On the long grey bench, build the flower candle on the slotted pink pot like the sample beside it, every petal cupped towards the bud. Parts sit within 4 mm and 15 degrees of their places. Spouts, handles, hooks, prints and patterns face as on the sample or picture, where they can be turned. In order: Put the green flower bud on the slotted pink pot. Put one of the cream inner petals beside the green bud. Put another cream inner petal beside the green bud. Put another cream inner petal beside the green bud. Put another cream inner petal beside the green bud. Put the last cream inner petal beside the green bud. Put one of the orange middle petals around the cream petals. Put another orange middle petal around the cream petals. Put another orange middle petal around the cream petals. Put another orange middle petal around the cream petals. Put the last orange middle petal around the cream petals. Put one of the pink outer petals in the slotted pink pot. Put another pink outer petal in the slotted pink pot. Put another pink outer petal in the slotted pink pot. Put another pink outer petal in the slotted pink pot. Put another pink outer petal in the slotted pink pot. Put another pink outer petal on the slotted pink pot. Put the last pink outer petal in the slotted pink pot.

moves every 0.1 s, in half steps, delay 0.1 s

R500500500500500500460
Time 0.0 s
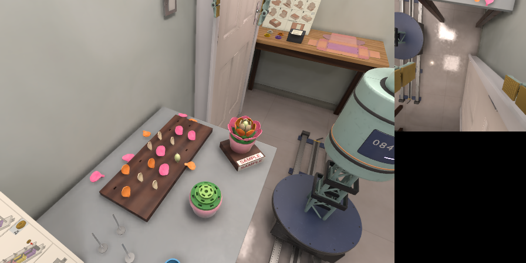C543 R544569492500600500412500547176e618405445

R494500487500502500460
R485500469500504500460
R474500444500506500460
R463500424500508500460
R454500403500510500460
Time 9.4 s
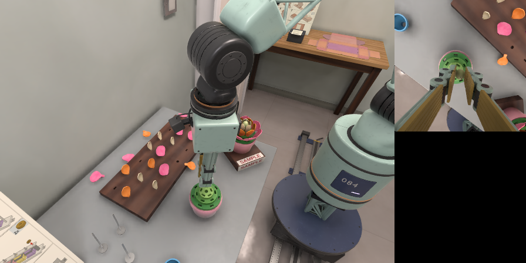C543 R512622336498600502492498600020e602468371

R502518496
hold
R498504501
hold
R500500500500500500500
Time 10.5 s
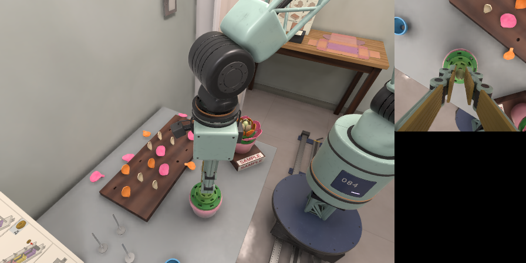C543 R513626334500600502500498600020e599470369

R501512502
R501510502
R500506500
hold
hold
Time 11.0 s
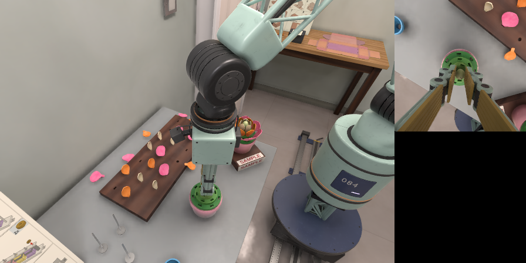C543 R513629334500600502500498600020e598471369

hold
R500500500500500500507
hold
hold
hold
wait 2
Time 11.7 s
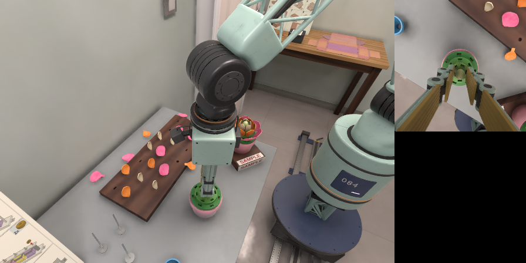C543 R513629334500600502500498600027e598471368

hold
hold
R500484500
R500468500
R496460501500506500500
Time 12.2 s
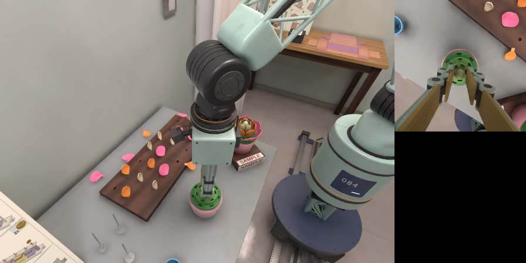C543 R513628334500600502500498600027e598470369

R485470504500512500500
R456492516499518498500
R425514526499524498500
R396536534500528497500
R383544537499532498500
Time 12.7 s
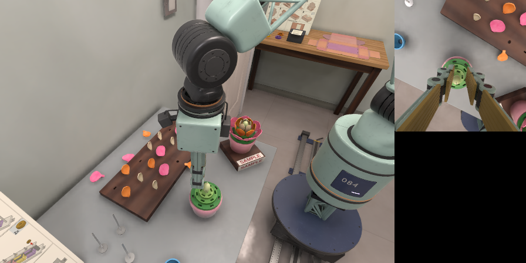C543 R502624338502600501515498599027e590475371

R378548541499532498500
R385546540498530501500
R405538532500526503500
R427530524500522503500
R458524512499516506500
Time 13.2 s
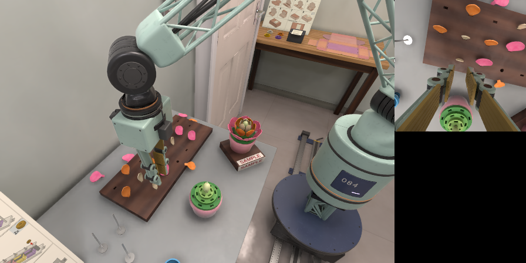C543 R474634347506600500540498592027e568494374

R484522506499512506500
R498512501
hold
hold
hold
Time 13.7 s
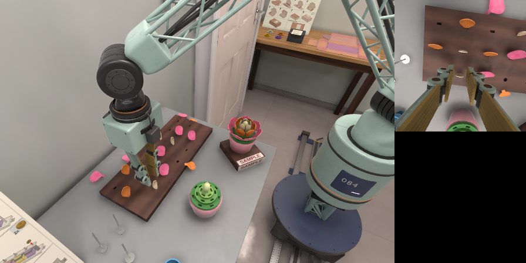C543 R470638348504600499546499589027e566495374

hold
hold
hold
hold
hold
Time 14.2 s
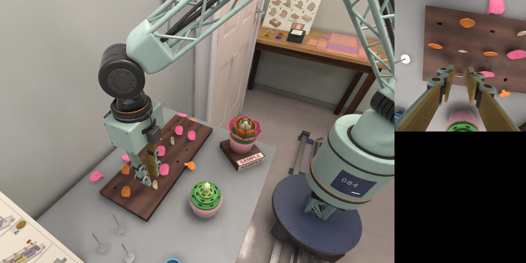C543 R470637348503600499546499589027e567495374

R500506500500502500500
R501514502498504501500
R501524502498504501500
R501528502498504501500
R500524500
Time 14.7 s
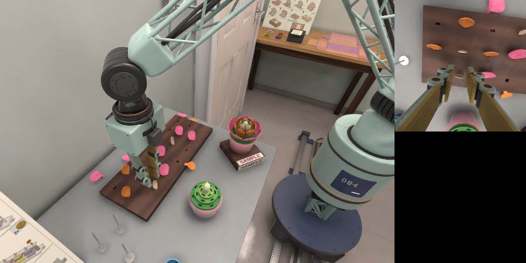C543 R470641348503600498548500588027e566496375

R500516500
R500506500
R500504500
hold
R500502500501500502493
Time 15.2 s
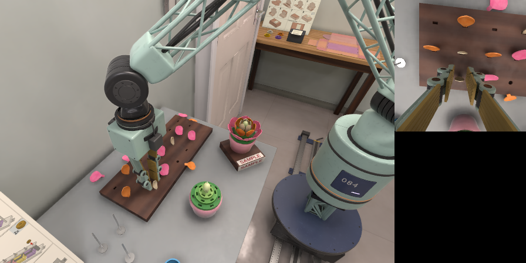C543 R470644348502600498549501587027e565496374

hold
hold
hold
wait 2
R498484501
R498468501500496500500
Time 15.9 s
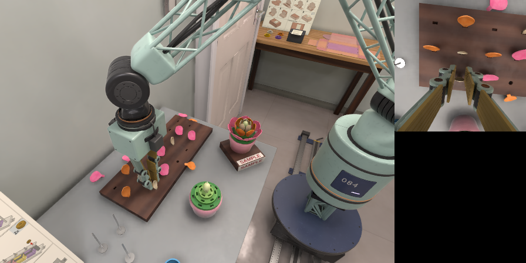C543 R470644348502600499549500587021e566496374

R504460499500480500500
R514462491500462500500
R538462477502442499500
R565462462503430497500
R581462451504424499500
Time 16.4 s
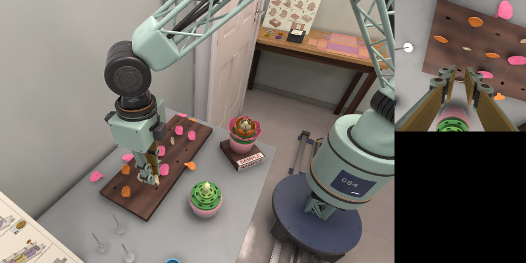C543 R475634346502600499518500598021e574488372

R589462447503422497500
R590462446502422496500
R589464447503422495500
R583466450502424493500
R574470454502428493500
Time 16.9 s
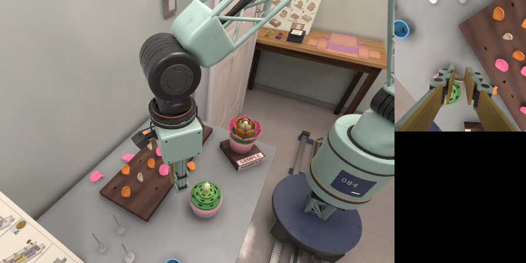C543 R496625334501600503456497590021e588478367

R551484471501440492500
R528496484501452492500
R507512496501472494500
R503520500
R500514503500498497500
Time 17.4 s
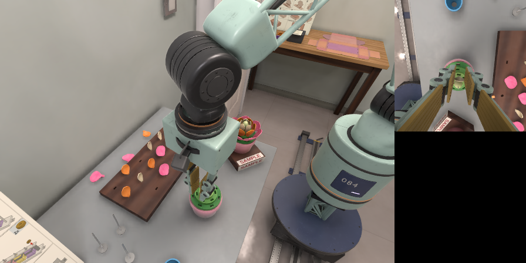C543 R508622327502600506418498557021e595474363

R498506501
hold
hold
R501506502498504501500
R501512502497506503500
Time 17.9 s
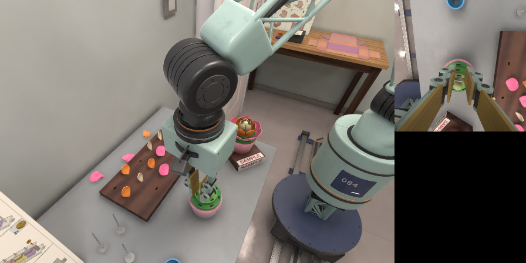C543 R508624327503600506417499556021e595475363

R501512502
R501510502
R501510502498500501500
R501508502497500503500
R501504502495500504500
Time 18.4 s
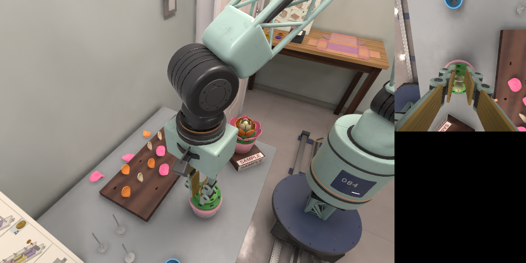C543 R508627327502600504419499559021e594474364

R501502502494500505500
hold
hold
hold
hold
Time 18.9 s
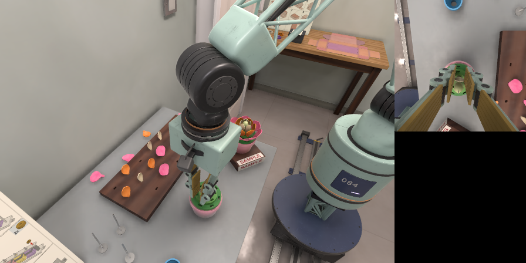C543 R508627328499600501419499559021e596473365

hold
R500500500500500500507
hold
hold
hold
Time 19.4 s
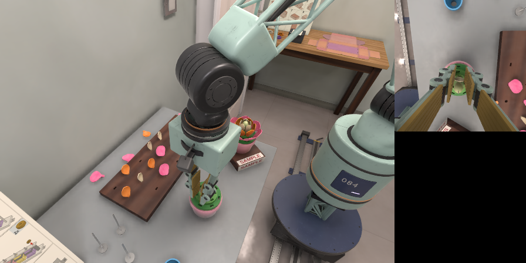C543 R508627328499600501419499559027e596473365

hold
hold
hold
hold
hold
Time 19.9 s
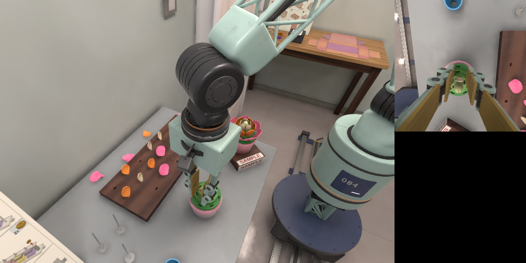C543 R508627328499600501419499559028e596473365

hold
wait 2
R499486498
R496472495500502500500
R495462494500510500500
R489466496500522500500
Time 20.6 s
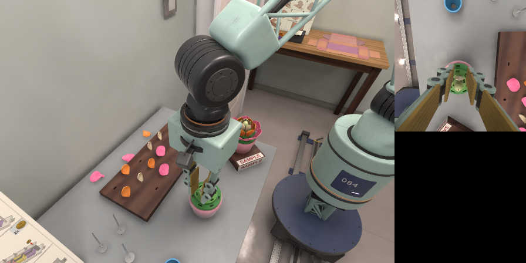C543 R508623327499600501420499560028e597472366

R471482511500538500500
R445502527499550498500
R422524544499558498500
R408530552499562498500
R402532557500562500500
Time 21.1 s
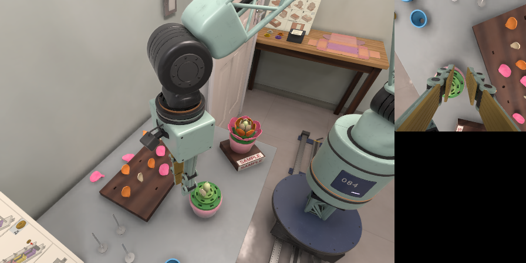C543 R495623333501600501450500587028e591476368

R401534559500562500500
R401534559500562500500
R401534559501562502500
R405534555503562503500
R414532550503560503500
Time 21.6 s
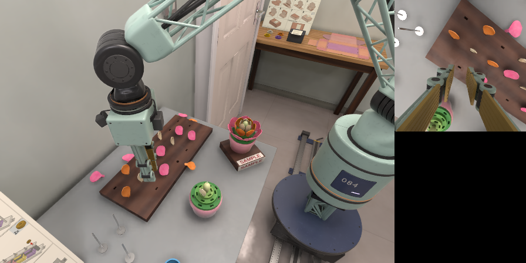C543 R467632349504600500511500599028e566495375

R435526538501554504500
R458520524501546504500
R482514510501532504500
R493514504503518503500
hold
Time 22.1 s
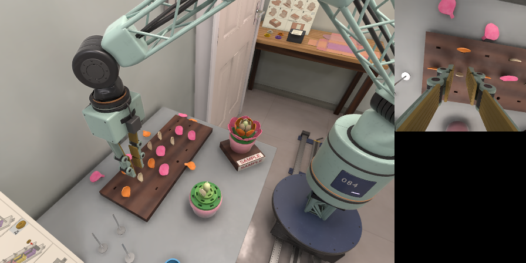C543 R457637355504600499545499589028e559503378

hold
hold
R500506500
R500516500498498501500
R502526499
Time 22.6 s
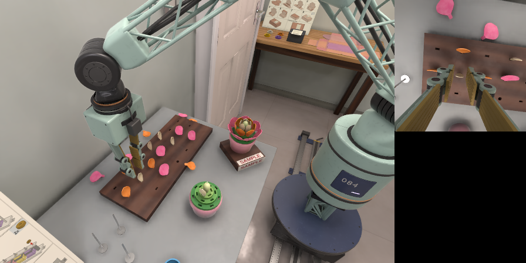C543 R457638355503600500546499589028e559503378

R503528500
R500524500
R500514500
R500508500
hold
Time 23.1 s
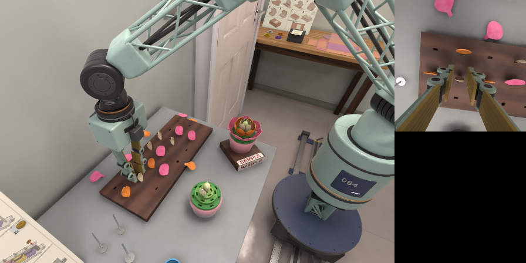C543 R457644355503600499545500589028e557505378

hold
R500500500500500500493
hold
hold
hold
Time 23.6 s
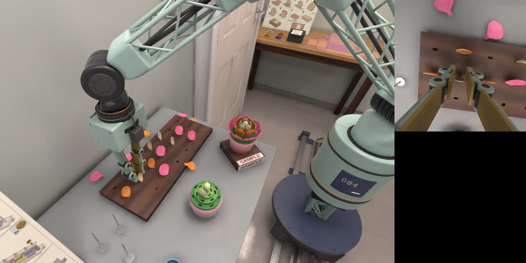C543 R457644355503600499545500589021e557505377

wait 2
R498486501
R498474501
R507470496500496500500
R521476491499494498500
R547472482499494498500
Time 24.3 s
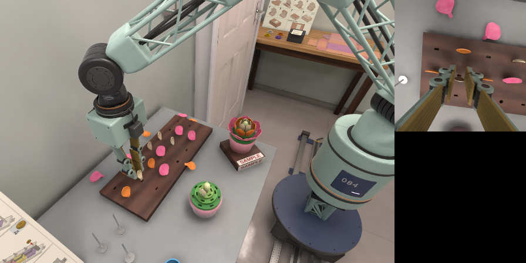C543 R457640355503600499544500590021e559503378

R574464473500494497500
R599458463500492497500
R608456458500490497500
R614452455499490496500
R611454455499490493500
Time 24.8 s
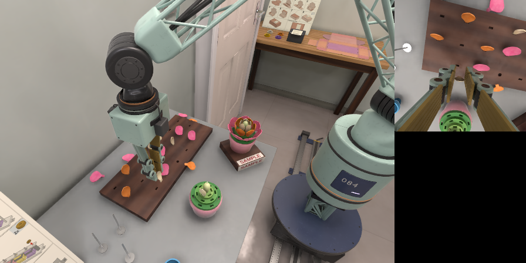C543 R480630346503600499537500593021e578484374

R602460460499492493500
R587468467499492493500
R562478477499492493500
R540492482499494493500
R521508491
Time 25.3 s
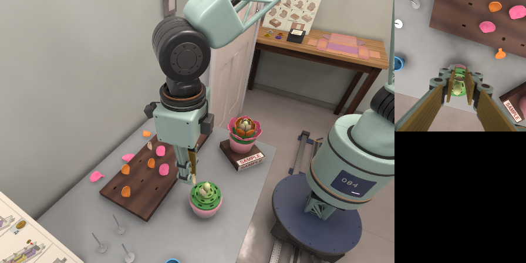C543 R501621338504600499530500595021e592474372

R507518496499498496500
R500514500
R500504500
hold
hold
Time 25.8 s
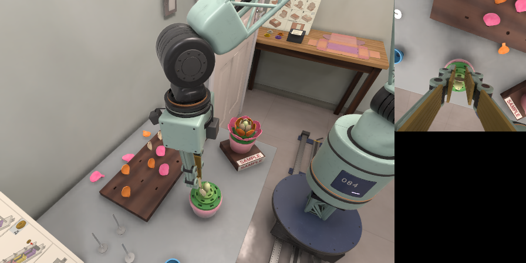C543 R504623337507600498529500596021e592474371

R500508500
R500514500498500501500
R502516499
R503510500
R503508500503500503500
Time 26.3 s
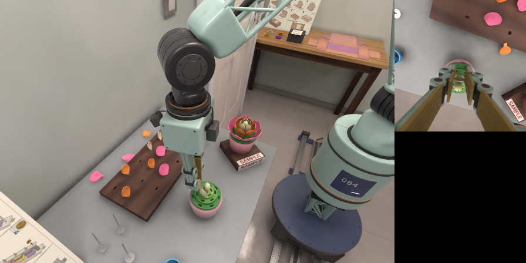C543 R504626337506600498529500596021e591475371

R503508500501500504500
R503504497502500506500
R502502499502500506500
hold
hold
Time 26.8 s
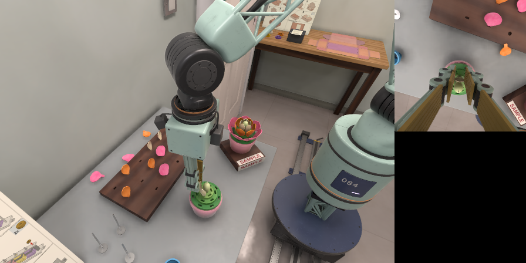C543 R505627337502600499529500596021e593474371

hold
hold
R500502500500500500506
hold
hold
hold
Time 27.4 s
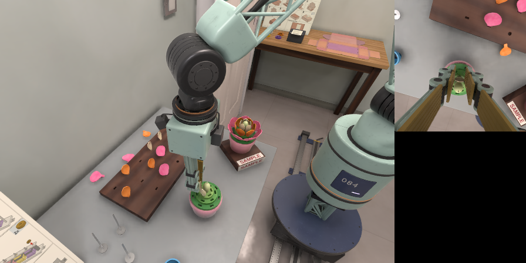C543 R505627337502600499529500596027e593474371

hold
hold
R498486501
R495474504
R492472506
R489482515
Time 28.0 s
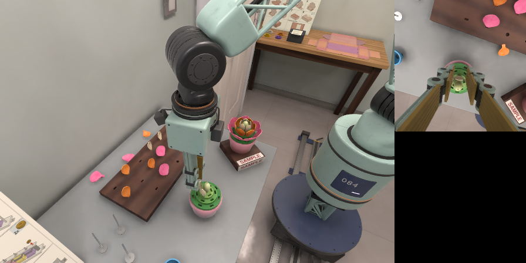C543 R504623338502600499529500596027e594472372

R482494535500502500500
R474506560500506500500
R463520587500508500500
R456524604500510500500
R455524615500510500500
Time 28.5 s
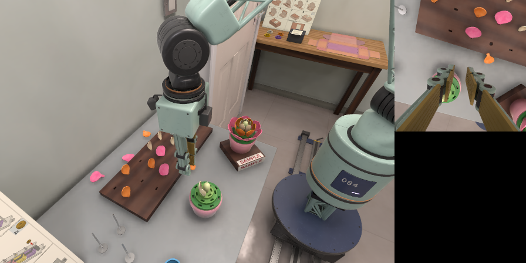C543 R498625352502600499533500595027e591473377

R455524615500510500500
R453526616503510500500
R452528615504510502500
R456526607504510502500
R461522597504510502500
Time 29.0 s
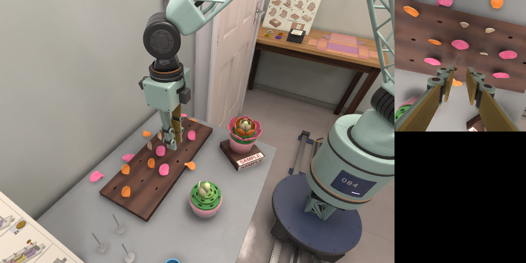C543 R485632382503600498541500591027e580479392

R469518575504508502500
R478514555
R487516529503502503500
R496516511
hold
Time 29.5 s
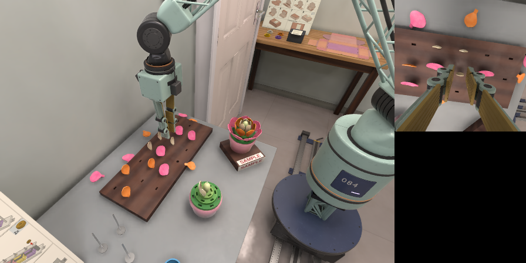C543 R479637397503600498546500589027e573485401

R500504500503500500500
hold
hold
R500506500
R499514498
